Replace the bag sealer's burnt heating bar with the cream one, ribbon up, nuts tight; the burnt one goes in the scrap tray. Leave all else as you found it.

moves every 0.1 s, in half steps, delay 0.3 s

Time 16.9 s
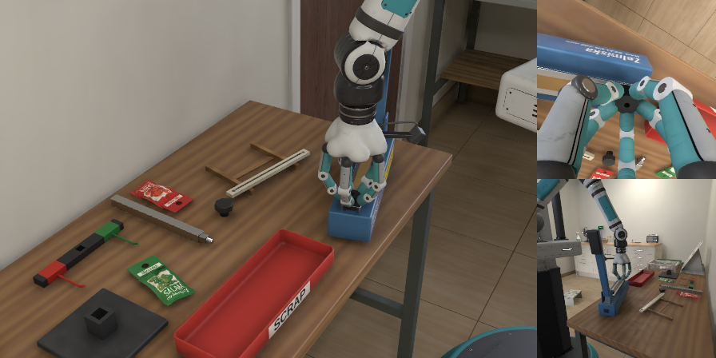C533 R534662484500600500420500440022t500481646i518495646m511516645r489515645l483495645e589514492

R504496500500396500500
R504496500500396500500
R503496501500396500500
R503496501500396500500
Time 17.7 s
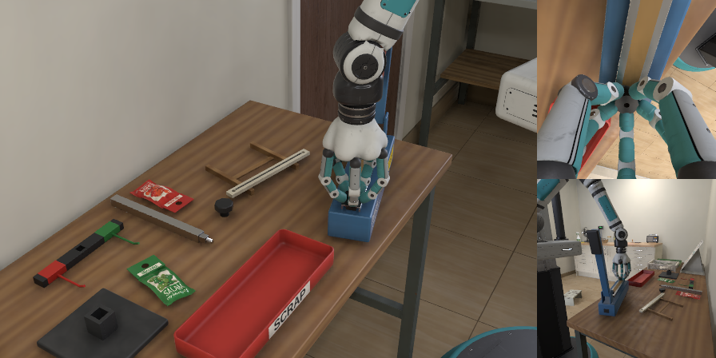C533 R534662484500600500560500420022t500481646i517495646m511516645r489515645l483495645e589514492

R503498501500448500500m501501500r500501500
R503498501500482500500t500499499i501499499l499500499
R503498501500498500500m501501500r499501500
R503498501500514500500t500497500i503498500m502503500r498503500l497500500
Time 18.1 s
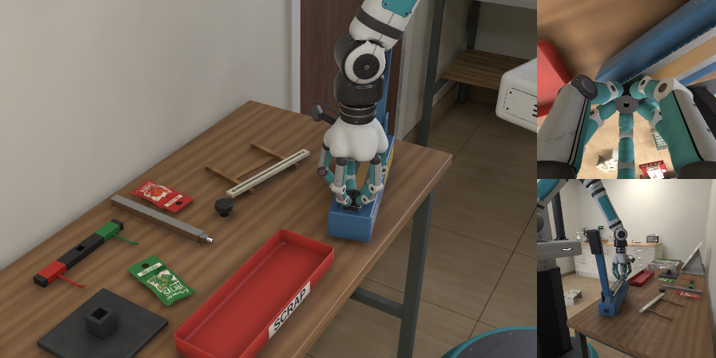C533 R534662484500600500598500478024t500480646i519495646m511517646r488516645l481493646e589513491

R503498501500554500500t500497500i503499500m502502500l496500500
R502498499500588500500m501501500l497500500
R502498499500602500500t500498500i503499500m501501500
R502498499500604500500i503499501r499501501l498499501
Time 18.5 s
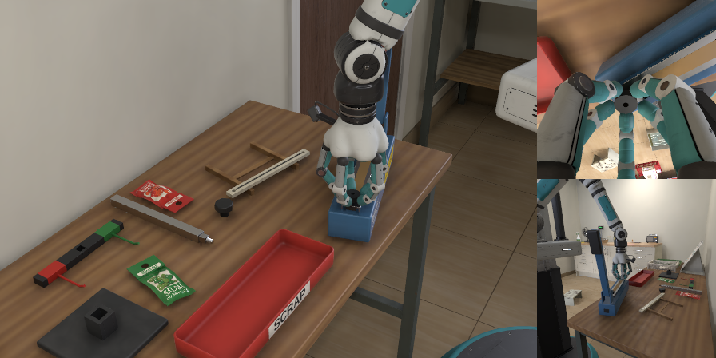C533 R534662484500600500596500472029t500478646i520493646m513519646r487518645l479493646e589513491

R503498501500604500500t500498501m501502501r499502501
R503498501500604500500
R503498501500604500500
R502498499500604500500r499501500
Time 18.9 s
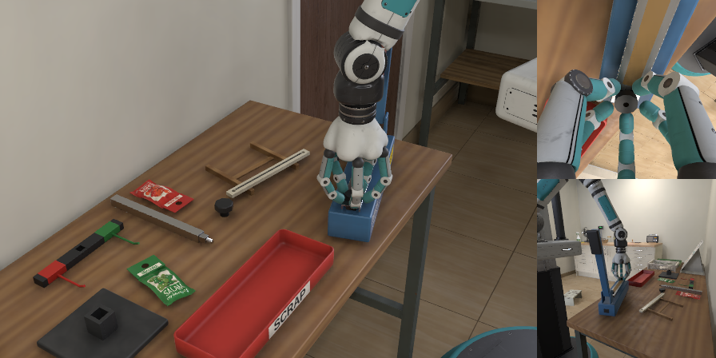C533 R534662484500600500558500419032t500475646i523493646m514520646r486519646l477493646e589514491

R502498499500604500500
R503498501500604500500
R503498501500604500500
R501498502500604500500
